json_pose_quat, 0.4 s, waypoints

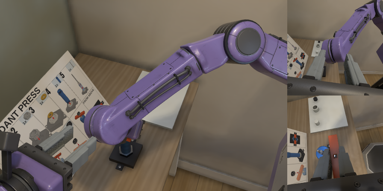R 507 -9 232, 8 -61 -79, -99 -12 0, 19. L 495 198 441, 0 -95 -31, -100 0 0, 42. Base. Camera 256 383 871, 32 -58 -74, -88 -48 -1
{"right": {"position": [0.507, -0.009, 0.232], "rotation": [0.215, 0.707, -0.628, 0.245], "gripper": 0.019}, "left": {"position": [0.495, 0.198, 0.441], "rotation": [0.416, 0.571, -0.572, 0.416], "gripper": 0.042}, "base": [0.000, 0.000, 0.000]}

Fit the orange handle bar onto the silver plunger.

{"right": {"position": [0.533, -0.018, 0.229], "gripper": 0.011}, "left": {"position": [0.495, 0.198, 0.440]}}
